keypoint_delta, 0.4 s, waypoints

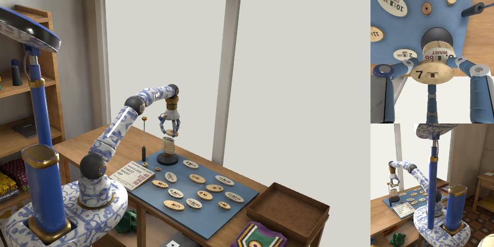R -39 908 1793, 1 100 0, -33 1 94, 60, tips 0 -37 147, 33 19 146, -34 19 146. Base. Camera 1960, 2 43 90, 100 -4 0

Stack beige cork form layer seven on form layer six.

R499505503495500514505499487t500505499i494496499m508496499 B500501500
